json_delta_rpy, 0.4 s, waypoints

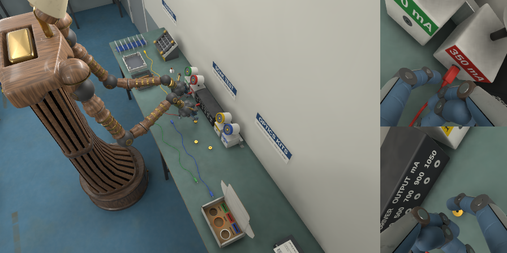R 749 -218 85, 58 -15 -80, -78 20 -60, 0, tips 0 19 149, 20 0 179, 0 -24 109, -20 0 179. L 799 51 44, 60 0 -80, 80 0 60, 0, tips 0 -19 150, 20 0 179, 0 24 109, -20 0 179. Base. Camera 187 -1378 1688, 24 54 -80, 91 -42 -2

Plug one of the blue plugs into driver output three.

{"right": {"position": {"x": -1.7, "y": 0.1, "z": 3.9}, "thumb": {"thumb_x": 0.0, "thumb_y": 5.0, "thumb_z": -4.3}, "index": {"index_x": -0.1, "index_y": -0.1, "index_z": 0.0}, "middle": {"middle_x": 0.0, "middle_y": -2.0, "middle_z": 4.3}, "ring": {"ring_x": 0.1, "ring_y": 0.1, "ring_z": 0.0}}, "left": {"position": {"x": -1.9, "y": 0.0, "z": 3.8}, "thumb": {"thumb_x": 0.0, "thumb_y": -5.4, "thumb_z": -6.3}, "index": {"index_x": -0.7, "index_y": 0.0, "index_z": -0.3}, "middle": {"middle_x": 0.0, "middle_y": 2.0, "middle_z": 3.7}, "ring": {"ring_x": 0.2, "ring_y": 0.0, "ring_z": 0.5}}, "base": {"forward": 0.2, "left": 0.0, "turn_left": 0.0}}
